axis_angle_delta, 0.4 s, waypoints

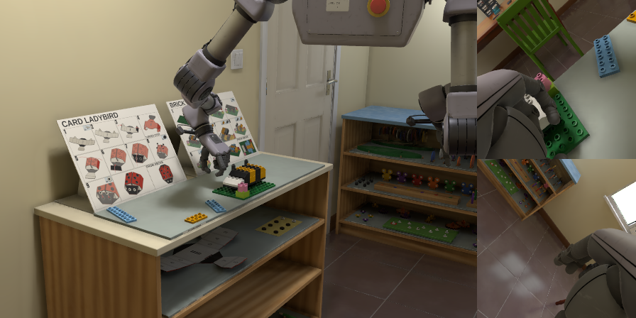R 377 -259 972, 3 -32 -95, 96 -24 11, 96, tips 15 -12 123, 26 105 124, 5 106 125, -16 106 122, -40 102 103. L 260 474 861, 0 0 -100, 37 93 0, 19, tips 16 -23 108, 23 -70 109, 5 -44 74, -11 -40 65, -27 -38 59. Base. Camera -1306 -174 1361, 91 33 -25, 34 -94 1

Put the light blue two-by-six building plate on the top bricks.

right position: 0.0 0.0 0.0; rotation: 0.97 0.05 -0.24 0.3; thumb: 0.0 0.0 0.0
left position: 0.0 0.0 0.0; rotation: 0.35 0.08 0.93 0.6; gripper: 1.9; thumb: 0.0 0.0 0.0; index: 0.0 -0.1 0.0; middle: 0.0 0.0 0.0; ring: 0.0 0.1 0.0; little: 0.0 0.0 0.0
base: 1.3 -2.3 4.2
